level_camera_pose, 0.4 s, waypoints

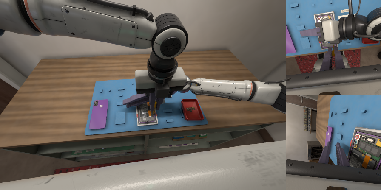R -73 439 265, -90 44 -7, 44 90 4, 20. L 45 360 205, 0 100 0, 99 0 10, 10. Base. Head -8 54. Camera 494, 0 81 58, 100 0 0
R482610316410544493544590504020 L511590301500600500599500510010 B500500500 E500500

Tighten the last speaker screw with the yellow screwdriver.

L512590301500600500551500586000
